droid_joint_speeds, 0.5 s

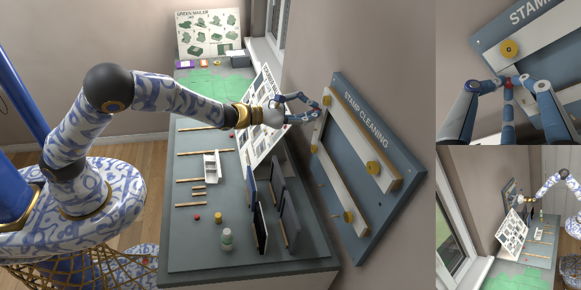R joints 24 38 42 106 13 -52 117, 760 56 347, 100 -1 0, 0 -50 -87, 11, tips 0 -12 146, 11 7 146, -13 8 146. Torso joints 589. Base. Camera 460 -555 801, 3 74 -67, 100 -8 -4

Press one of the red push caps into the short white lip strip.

[-0.01, 0.02, 0.00, -0.02, 0.00, 0.01, -0.01, 1.00, 0.000, 0.002, -0.003, -0.002, -0.002, -0.003, 0.004, -0.002, -0.003, 0.000, 0.000, 0.000, 0.000]
